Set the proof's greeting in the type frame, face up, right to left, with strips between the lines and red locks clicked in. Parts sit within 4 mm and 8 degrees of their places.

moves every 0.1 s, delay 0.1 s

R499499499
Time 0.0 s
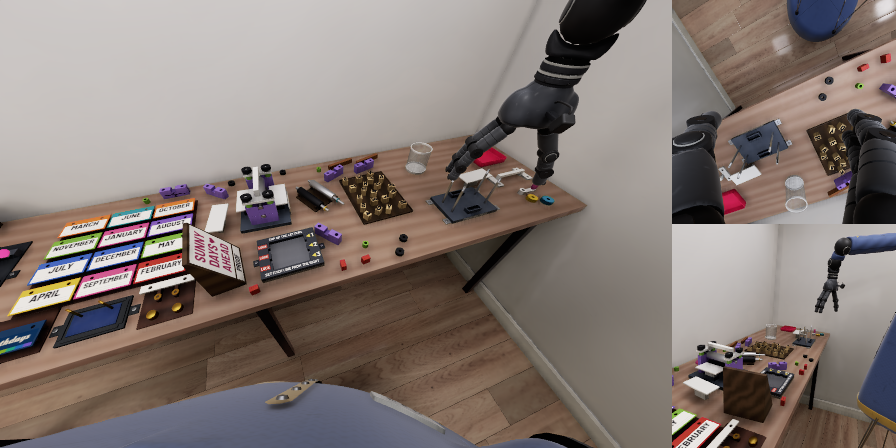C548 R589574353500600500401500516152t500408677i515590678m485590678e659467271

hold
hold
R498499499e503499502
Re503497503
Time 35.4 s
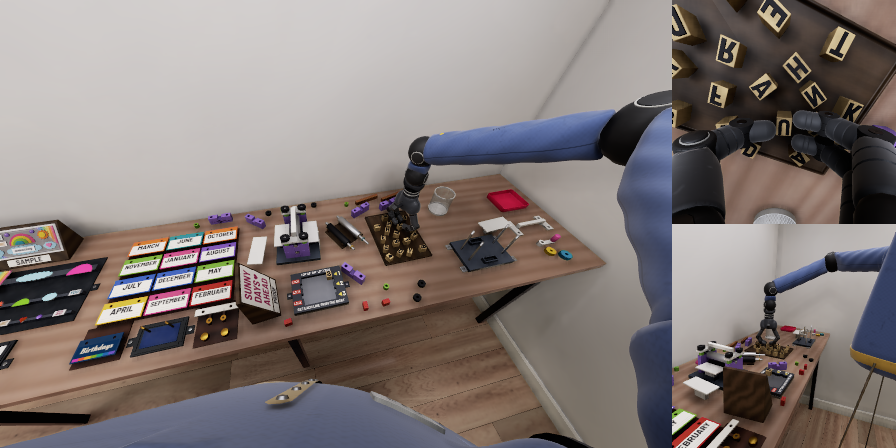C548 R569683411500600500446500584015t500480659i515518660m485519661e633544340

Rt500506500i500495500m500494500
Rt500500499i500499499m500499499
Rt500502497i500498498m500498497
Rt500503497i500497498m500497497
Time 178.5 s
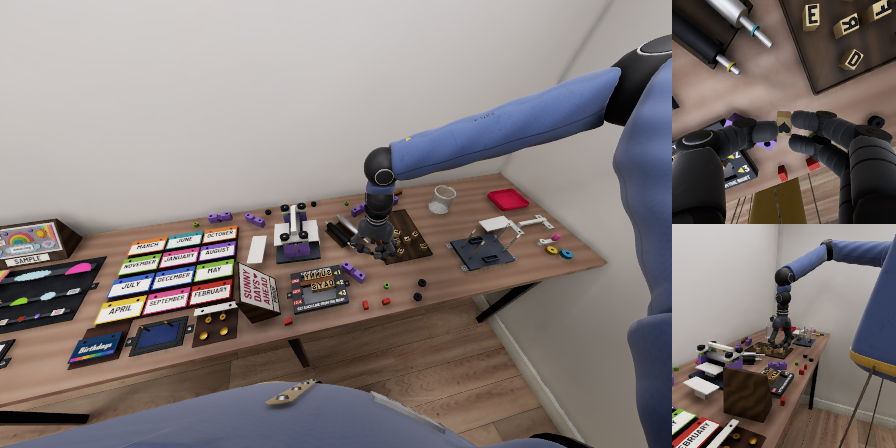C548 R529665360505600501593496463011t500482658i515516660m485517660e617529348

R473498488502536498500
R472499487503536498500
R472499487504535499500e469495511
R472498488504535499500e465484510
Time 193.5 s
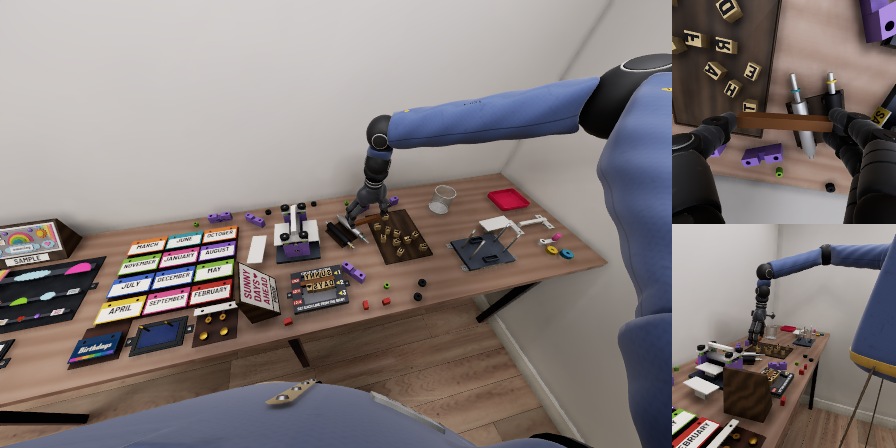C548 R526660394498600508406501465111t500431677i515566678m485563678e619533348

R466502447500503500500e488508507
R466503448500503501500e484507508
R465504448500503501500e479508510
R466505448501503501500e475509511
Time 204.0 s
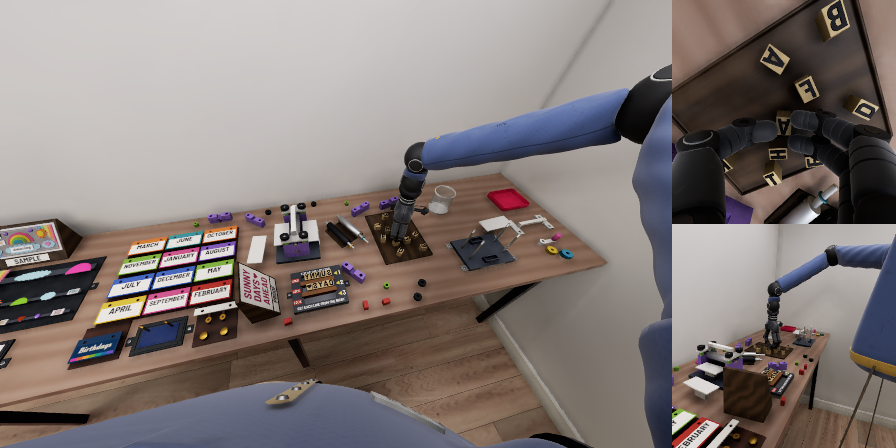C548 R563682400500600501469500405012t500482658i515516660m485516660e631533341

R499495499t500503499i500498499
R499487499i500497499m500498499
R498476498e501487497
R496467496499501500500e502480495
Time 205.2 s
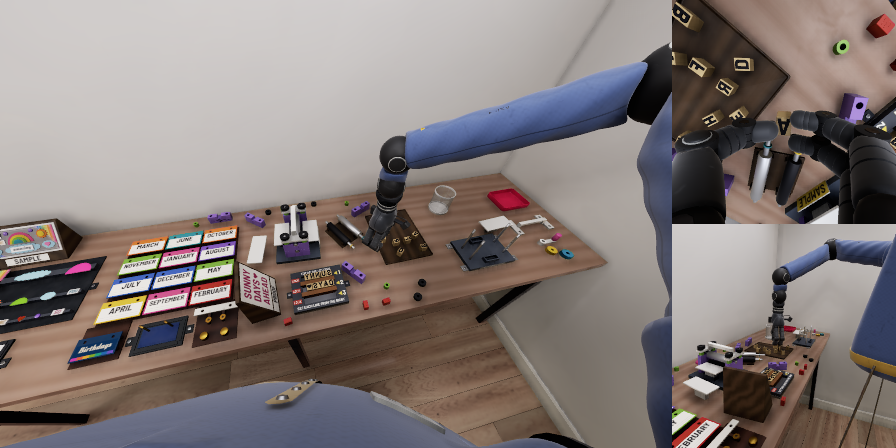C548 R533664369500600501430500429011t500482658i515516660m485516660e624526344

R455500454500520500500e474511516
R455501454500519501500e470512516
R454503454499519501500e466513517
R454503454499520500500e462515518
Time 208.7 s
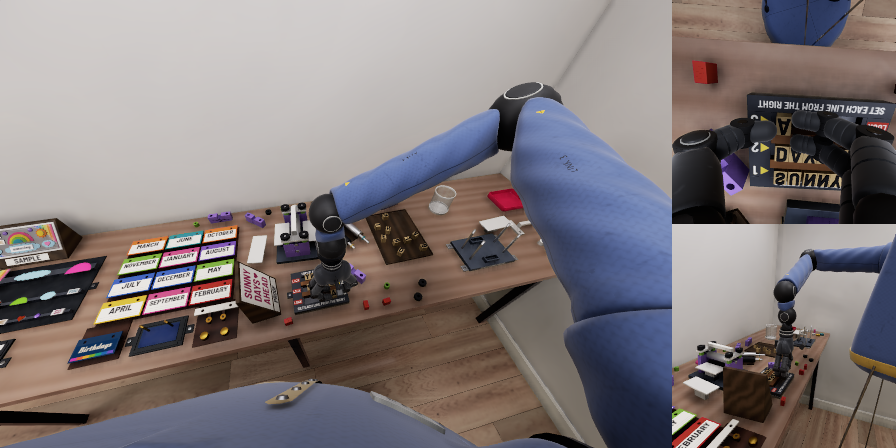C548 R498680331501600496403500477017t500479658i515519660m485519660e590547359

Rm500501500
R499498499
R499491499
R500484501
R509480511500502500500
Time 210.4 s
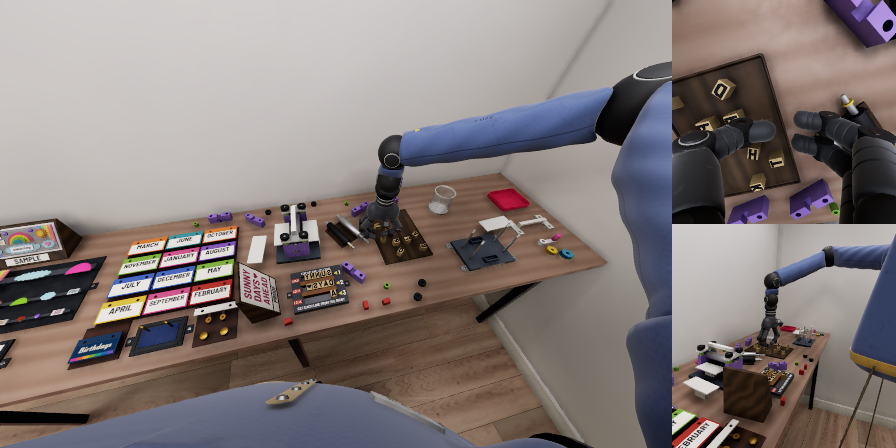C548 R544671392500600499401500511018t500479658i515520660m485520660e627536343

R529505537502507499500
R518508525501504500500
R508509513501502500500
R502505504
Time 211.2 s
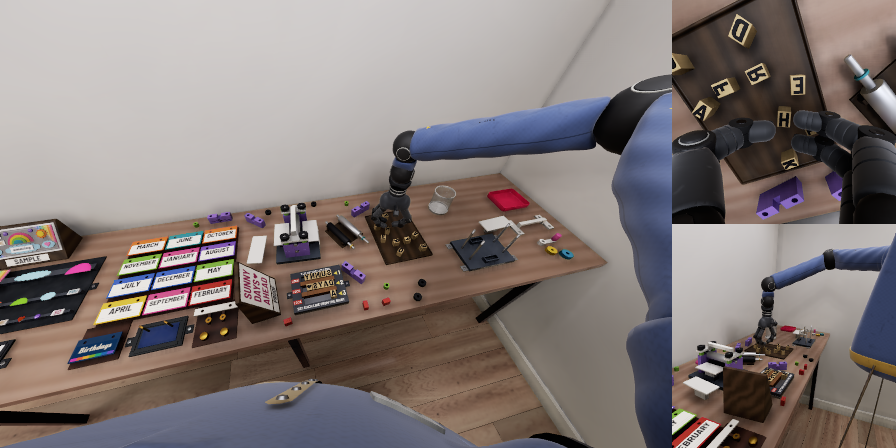C548 R554675404500600500402500519018t500479658i515520660m485520660e629539343

R499508500
R499510499
R499510499e497505502
R499508499e497504502
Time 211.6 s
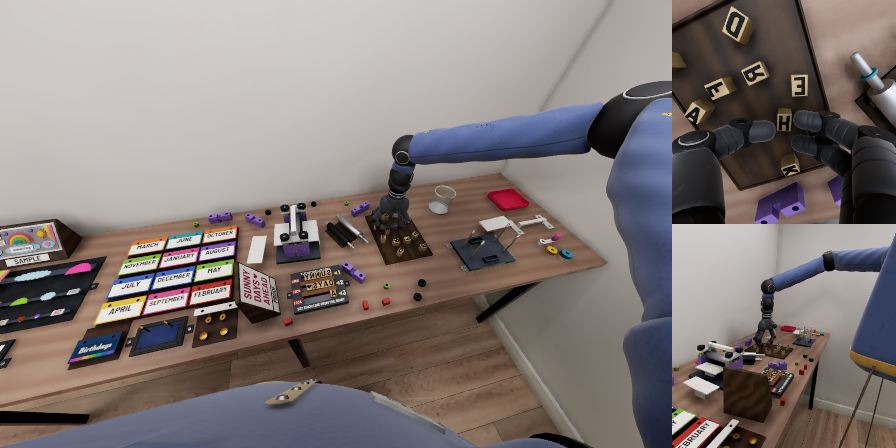C548 R554680404500600500402500519018t500479658i515520660m485520660e628541344

R498505499e498506502
hold
R499500499
hold
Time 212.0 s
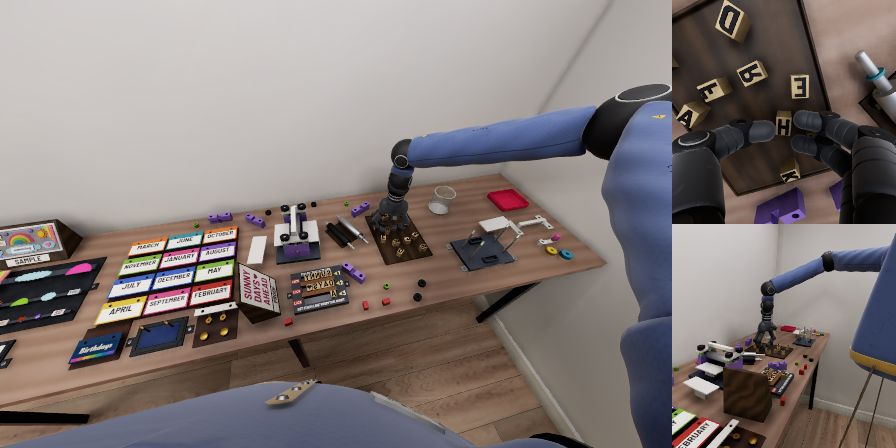C548 R554682404500600500402500519018t500479658i515520660m485519660e628543344

hold
hold
Rt500504501i500496500m500496501
Rt500505501i500495500
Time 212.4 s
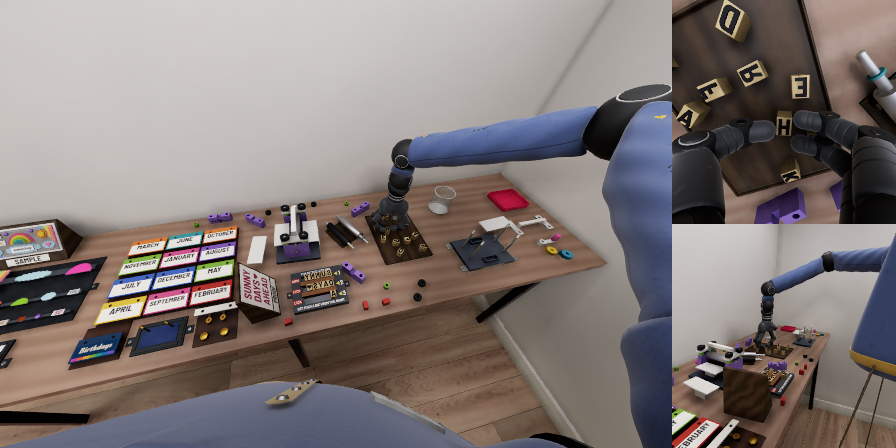C548 R554682404500600500402500519016t500480659i515519660m485518660e628543344

Rt500505500i500495500m500496500
Rt500499499i500495499m500499500
Rt500501498i500499499
Rt500503498i500498499m500498499
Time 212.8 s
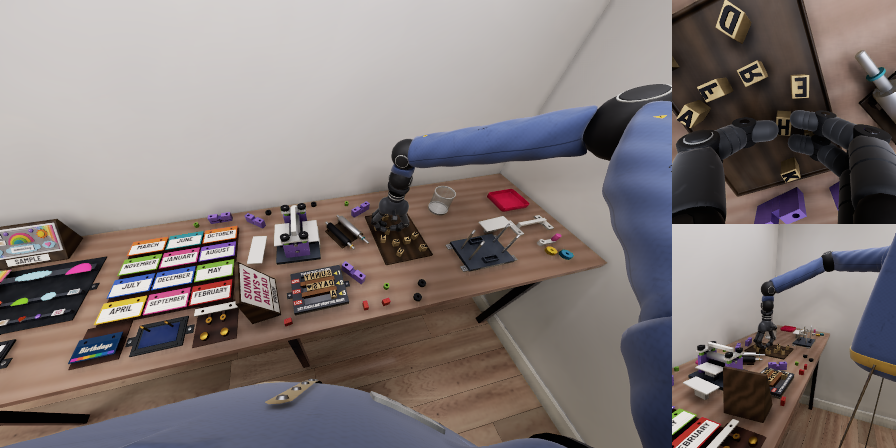C548 R554682404500600500402500519012t500481659i515515660m485515660e628543344

R499498499i500499499
R499493499i500498499m500498499
R499485499t500504498m500497499
R498474499
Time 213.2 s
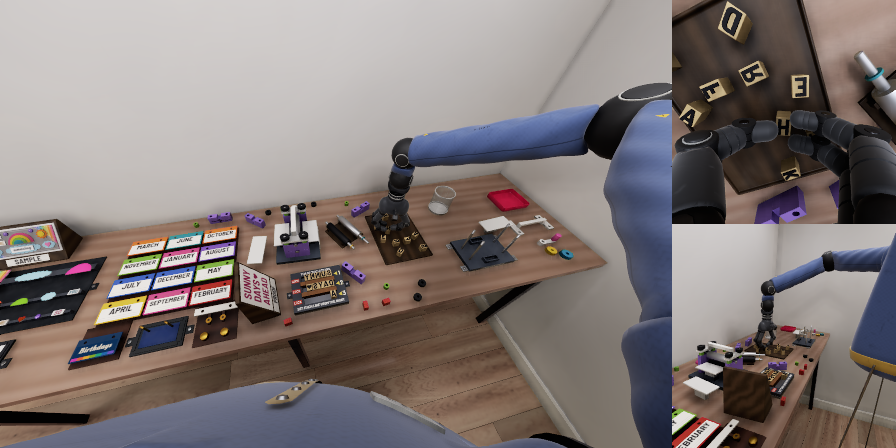C548 R554678404500600500402500519011t500482659i515516660m485516660e628541343

R495468496500499500500
R486471484500497499500
R475477471500496498500e492484502
R467486463500494497500e486487506
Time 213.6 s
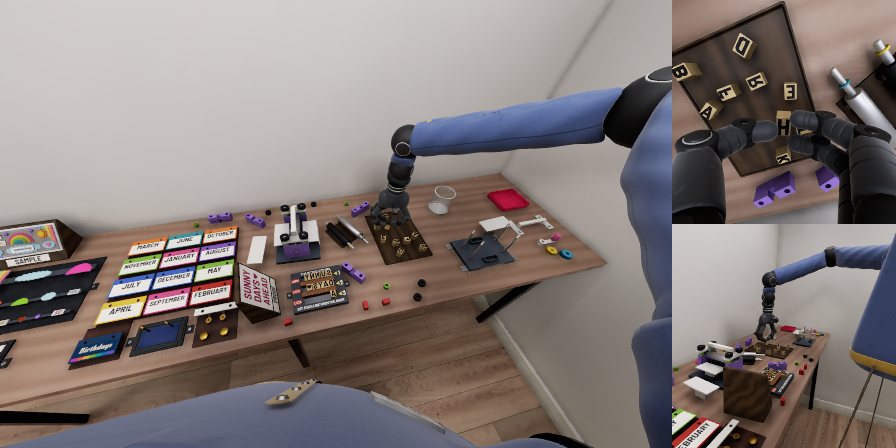C548 R548667398501600501401501515011t500482659i515516660m485516660e628533343

R462492458500493496500e482492509
R461495456500493497500e478496511
R461497455500493497500
R461497455500493497500
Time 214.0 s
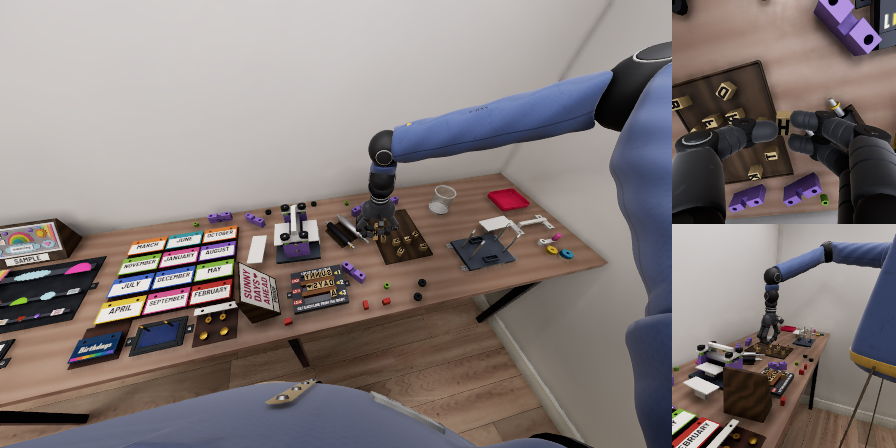C548 R533665379506600503400506504011t500482659i515516660m485516660e619530347

R460498454499493497500e466500515
R460499455499493497500e463498515
R460500455499493497500
R461501456499493497500
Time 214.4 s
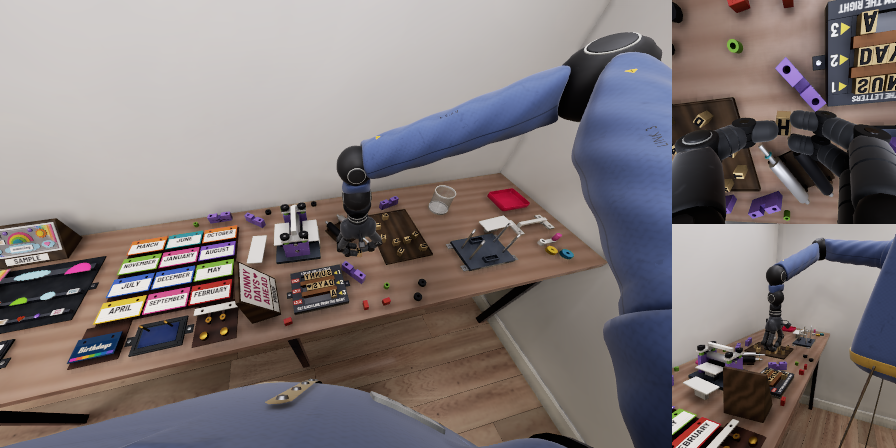C548 R516664358510599503401511493011t500482659i515516660m485516660e602529354

R461502456499493497500
R461503455499493497500e447505513
R462504456499493497500e444502511
R466506461499494497500e441491507
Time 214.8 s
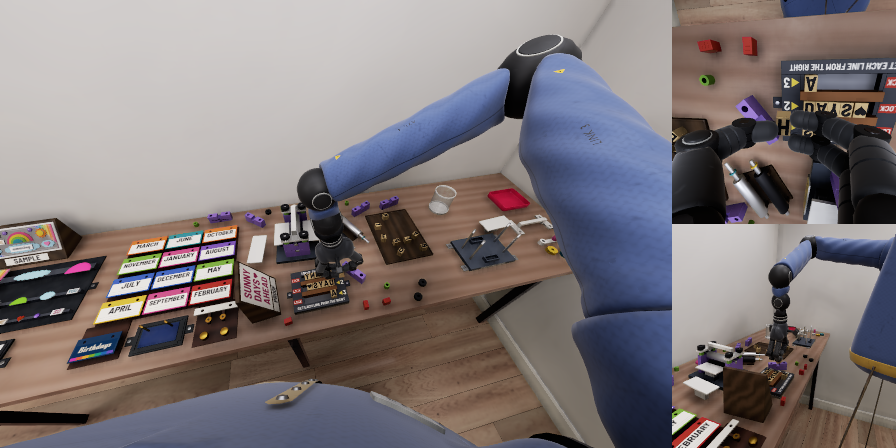C548 R499666339515599504403515482011t500482659i515516660m485516660e577530360

R473508469499496498500e449490503
R483510481500497499500
R493512491
R498507497499500500500
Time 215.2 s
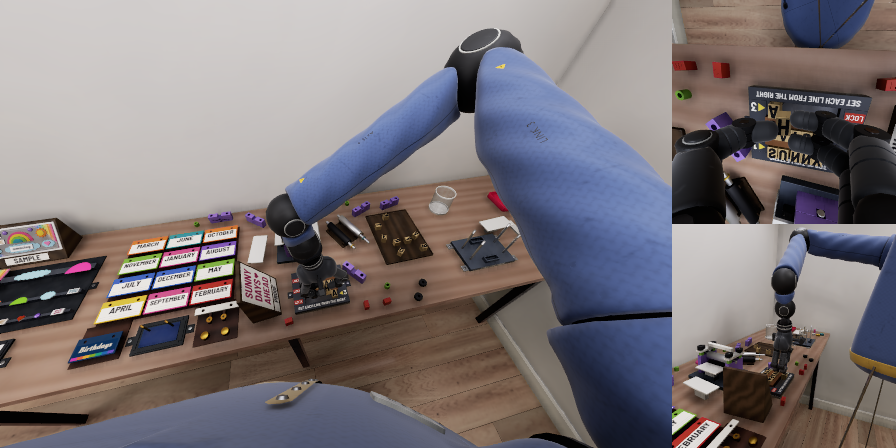C548 R493671330517598505404518478011t500482659i515516660m485516660e562530361

hold
hold
R499499499
R499500499
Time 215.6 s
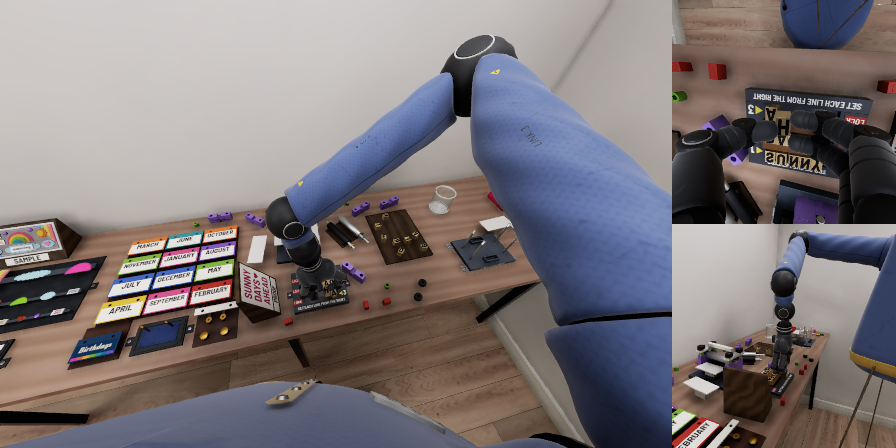C548 R492671329517598504404517478011t500482659i515516660m485516660e561530361

R499504499
R500508499
R500508499
R499506500
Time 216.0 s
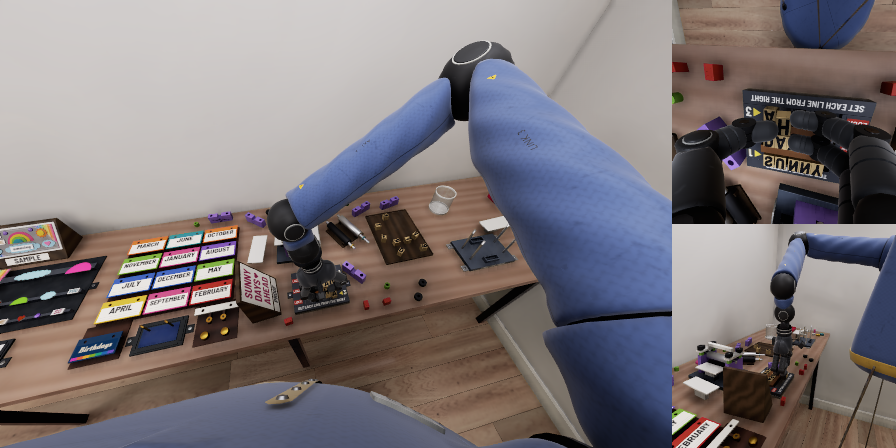C548 R492674329517598504404517478011t500482659i515516660m485516660e561533362

R498504500
R498504500
R499506499
R499508499
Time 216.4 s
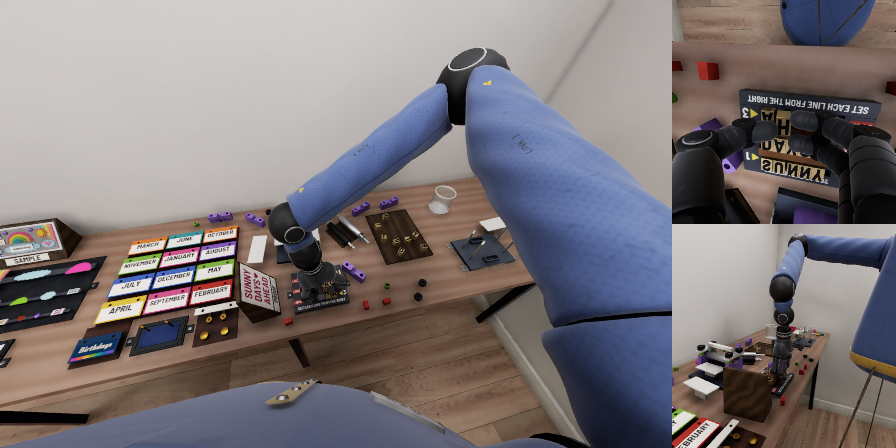C548 R492677330517598504404517478011t500482659i515516660m485516660e561535362

R500507500
R501505500t500503499m500496498
hold
R499500499
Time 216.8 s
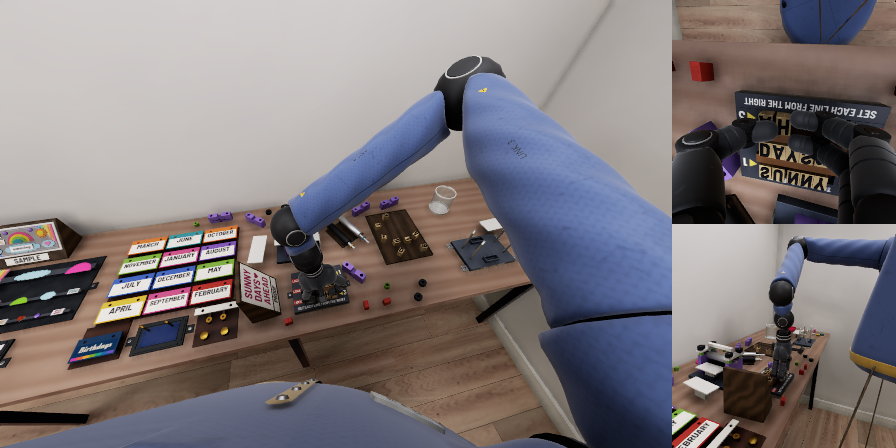C548 R493680330517598504404517478011t500482659i515516660m485515660e561537362

R499500499
hold
Rt500503499m500497499
Rt500501500i500499500m500499500
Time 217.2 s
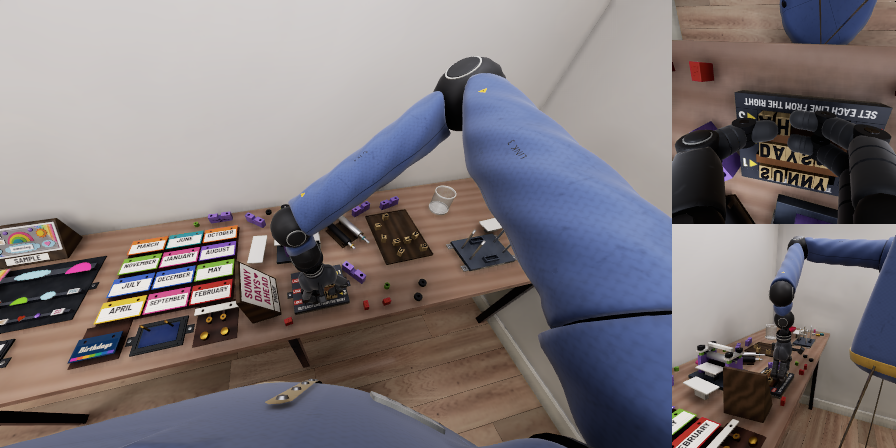C548 R493680330517598504404517478011t500482659i515515660m485515660e561537362

Rt500499500i500501500m500501500
Rt500498500i500503500m500503500
Rt500496500i500504500m500504500
hold
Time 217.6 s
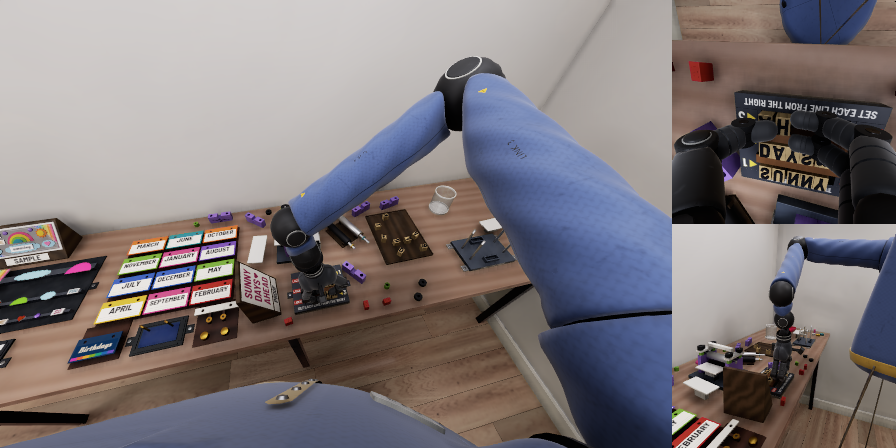C548 R493680330517598504404517478015t500480659i515518660m485518660e561538362

hold
Rt500498500
R499498499
R499492499
R500485501500498500500t500501500e504486498
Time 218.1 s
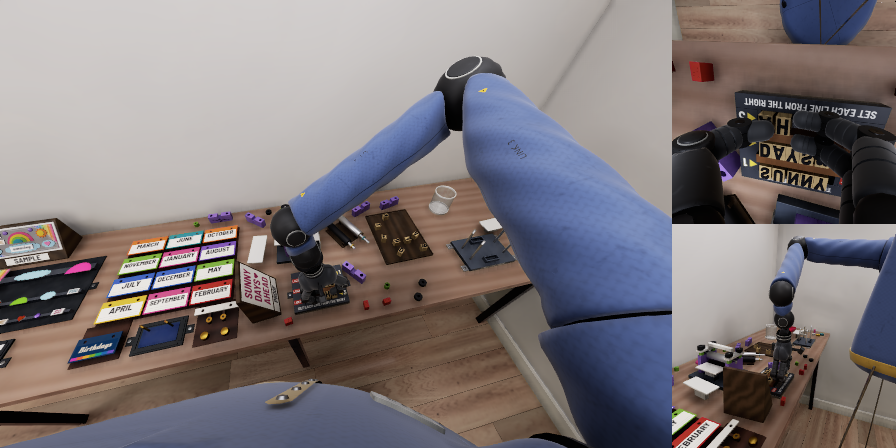C548 R493678329517598504404517478019t500477659i515519660m485519660e561537362

R505481506498491500500
R511480512496483500500
R518487519495475501500
R522494524495468501500e536487495
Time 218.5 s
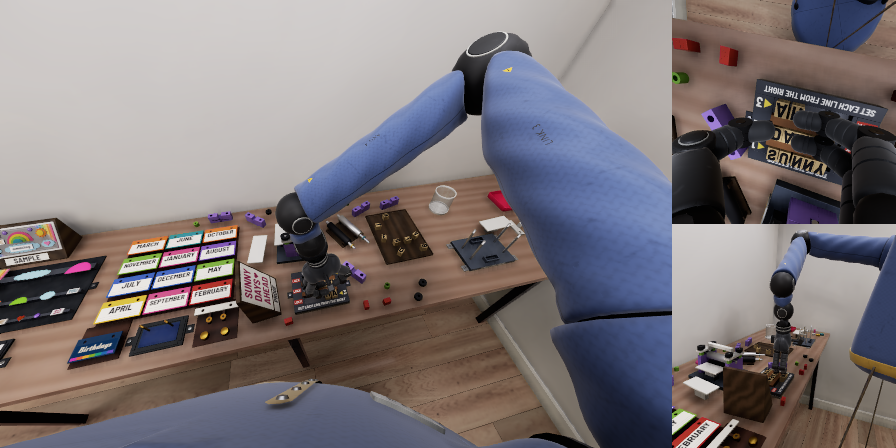C548 R498671335515599503413515454018t500478659i515519660m485519660e570528361

R524497526495466501500e532486493
R524497526495466500500
R522498526495466501500
R523497527495466501500
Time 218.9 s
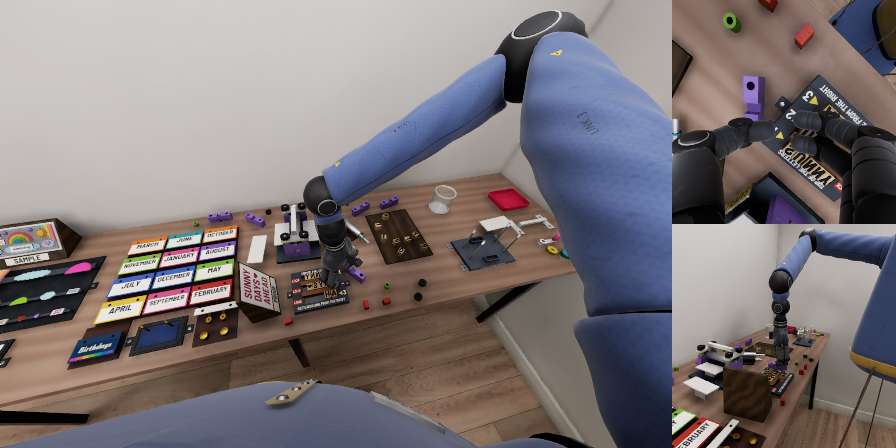C548 R508671347512599503448509415018t500478659i515519660m485519660e584522357

R523498525496466501500e527487491
R523498525496466501500
R523498526496465501500
R523499526497465501500
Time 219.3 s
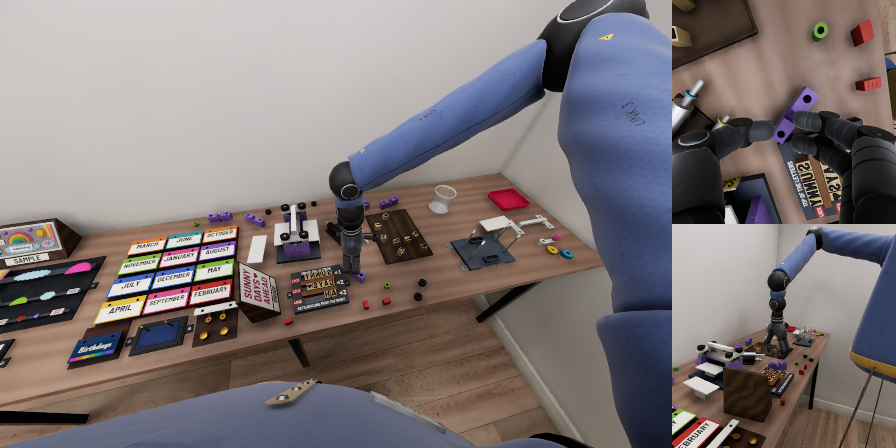C548 R518670359509600501498502400018t500478659i515519660m485519660e595517353

R524499526497466501500e520491492
R523499525497466502500e516491492
R523499526498465502500e516492492
R523500525498465502500e513495493
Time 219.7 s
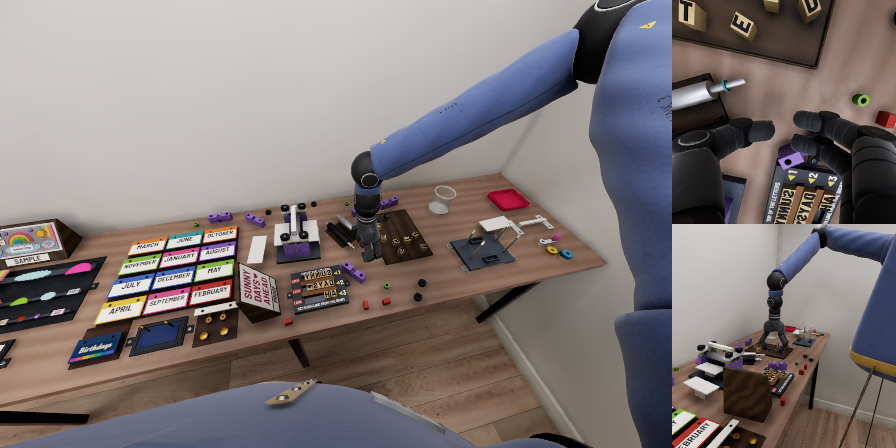C548 R529671371506600501549498413018t500478659i515519660m485519660e603512350

R523500526498466501500e511494494
R523501526499466502500e508496495
R522502526499465502500e516504495
R523502525499466502500e524515495
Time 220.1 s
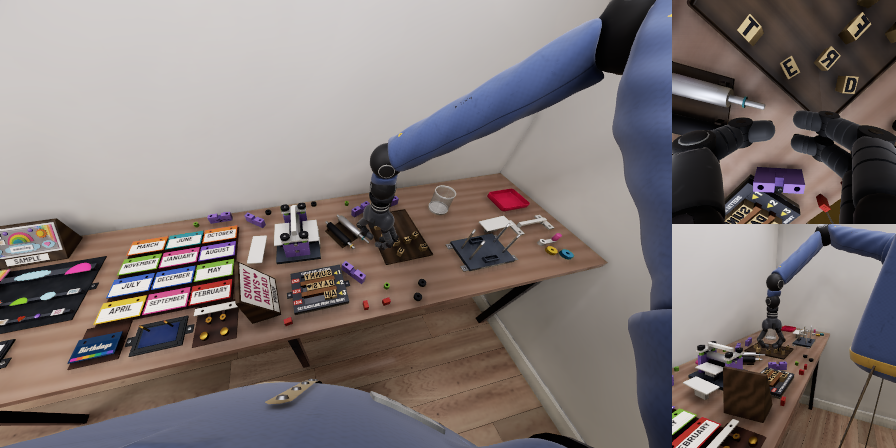C548 R539672383502600500587498450018t500478659i515519660m485519660e608510347

R522503523499469502500e529525495
R518503520500472501500e531532495
R513504514501480501500e521527497
R507505508500488500500e511518499
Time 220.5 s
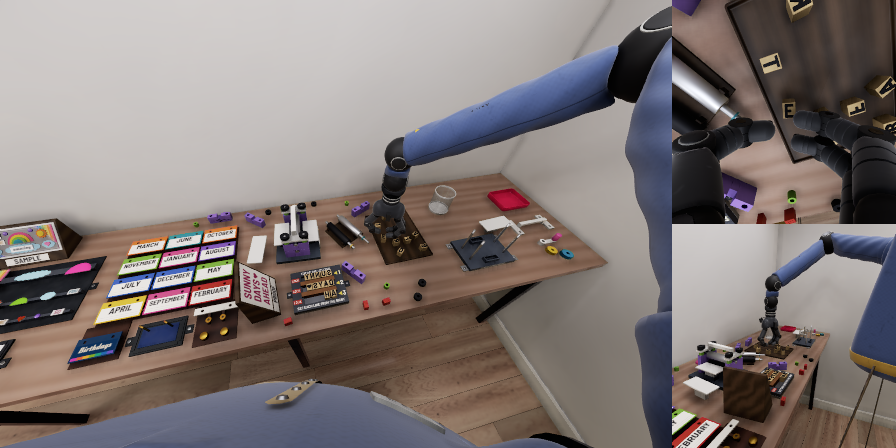C548 R547674392500600499599500489018t500478659i515519660m485519660e619521345

R501503503500495500500
hold
R499498499
hold
